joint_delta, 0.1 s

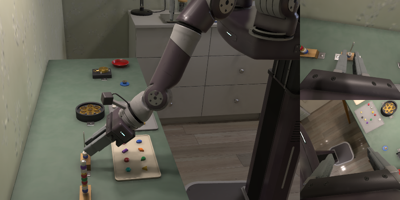R joints -13 -5 18 140 55 30 66, 281 -45 290, 6 43 -90, 98 -21 -4, 94. L joints 33 52 54 46 125 29 29, 590 422 61, 77 2 -64, 2 -100 0, 20. Torso joints 828. Base. Camera 504 1166 582, -8 -89 -46, -100 7 3

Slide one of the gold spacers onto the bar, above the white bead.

L517411566567484540465500 B500500500
